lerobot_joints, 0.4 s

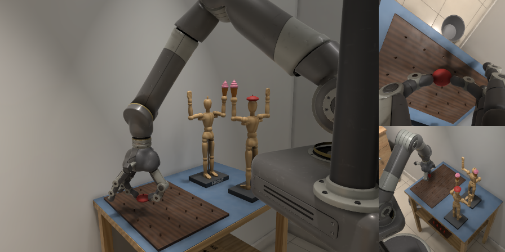R joints -24 44 17 104 -31 38 -5, 499 333 74, 3 3 -100, 66 75 4, 36, tips 0 -30 158, 30 102 173, 0 28 159, -30 108 170. Torso joints 792. Camera -278 472 454, 91 -36 -19, -37 -93 -3
{"j1.pos": -23.6, "j2.pos": 43.7, "j3.pos": 16.9, "j4.pos": 104.3, "j5.pos": -31.0, "j6.pos": 37.8, "j7.pos": -4.8, "grip.pos": 23, "thumb_x.pos": 0.0, "thumb_y.pos": -30.5, "thumb_z.pos": 157.7, "index_x.pos": 30.3, "index_y.pos": 101.8, "index_z.pos": 172.9, "middle_x.pos": 0.0, "middle_y.pos": 28.4, "middle_z.pos": 159.2, "ring_x.pos": -30.3, "ring_y.pos": 108.0, "ring_z.pos": 170.3, "t1.pos": 792.2}

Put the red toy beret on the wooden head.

{"j1.pos": -18.2, "j2.pos": 33.2, "j3.pos": 19.8, "j4.pos": 104.8, "j5.pos": -28.2, "j6.pos": 48.9, "j7.pos": -11.2, "grip.pos": 14, "thumb_x.pos": 0.0, "thumb_y.pos": -28.1, "thumb_z.pos": 156.7, "index_x.pos": 30.3, "index_y.pos": 100.2, "index_z.pos": 173.8, "middle_x.pos": 0.0, "middle_y.pos": 24.4, "middle_z.pos": 158.2, "ring_x.pos": -30.3, "ring_y.pos": 111.4, "ring_z.pos": 167.8, "t1.pos": 792.2}
